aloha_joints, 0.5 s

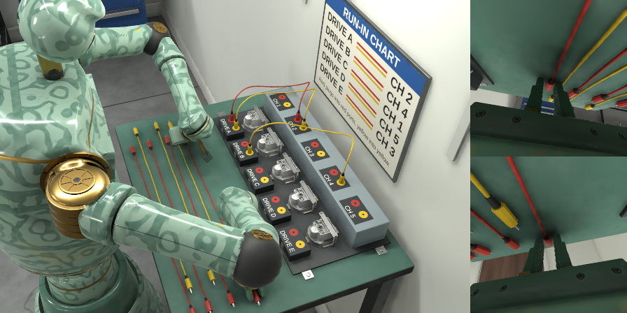R joints 94 42 -125 117 102 -117 -148, 379 -323 16, 0 -59 -80, 100 0 0, 18. L joints 81 28 -108 111 119 -140 -126, 377 220 16, -1 60 -80, -100 -1 0, 18. Torso joints 299. Base. Camera 124 -855 1052, 25 66 -71, 94 -35 0
[1.418, 0.494, -1.885, 1.934, 2.073, -2.443, -2.204, 0.16, 1.648, 0.738, -2.179, 2.043, 1.779, -2.036, -2.575, 0.16, 0.299, 0.000, 0.000, 0.000]

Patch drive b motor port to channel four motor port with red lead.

[1.414, 0.492, -1.882, 1.924, 2.071, -2.439, -2.207, 0.00, 1.645, 0.736, -2.178, 2.040, 1.776, -2.034, -2.577, 0.00, 0.299, 0.000, 0.000, 0.000]
